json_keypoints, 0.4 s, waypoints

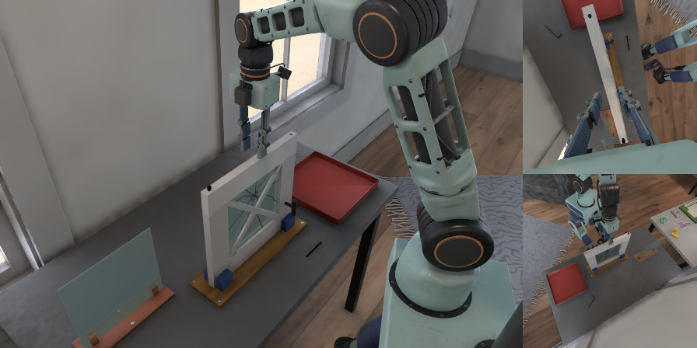R 455 -210 378, 1 0 -100, -94 35 -1, 38. Base. Camera 191 581 934, 23 -76 -61, -95 -31 2
{"arm": {"points": [454.3, -209.2, 498.1, 482.1, -219.6, 378.3, 427.8, -199.5, 377.9]}, "base": [0.0, 0.0, 0.000]}

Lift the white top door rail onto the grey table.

{"arm": {"points": [453.5, -209.3, 451.3, 481.2, -220.1, 331.5, 427.2, -199.2, 331.1]}}
